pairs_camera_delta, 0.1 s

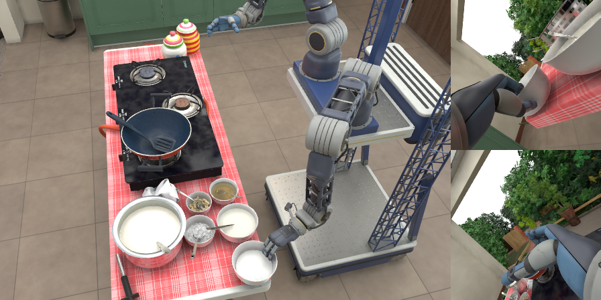R -8 -437 1511, -5 66 -75, -100 -6 1, 81, tips 13 -10 103, 18 89 104, 3 90 105, -11 90 102. L 135 332 1349, -44 80 40, 68 1 73, 0, tips 14 -32 104, 20 -42 105, 4 -42 103, -11 -44 103. Camera 1247, 1 -69 -73

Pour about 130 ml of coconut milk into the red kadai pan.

R: position x=+0 y=+0 z=+0 rotation rx=+0.0 ry=+0.0 rz=+0.0 | L: position x=+0 y=-4 z=-5 grip=+1 thumb thumb_x=+4 thumb_y=-33 thumb_z=-19 index index_x=-4 index_y=+21 index_z=-11 middle middle_x=+0 middle_y=+7 middle_z=-4 ring ring_x=+1 ring_y=+6 ring_z=-3
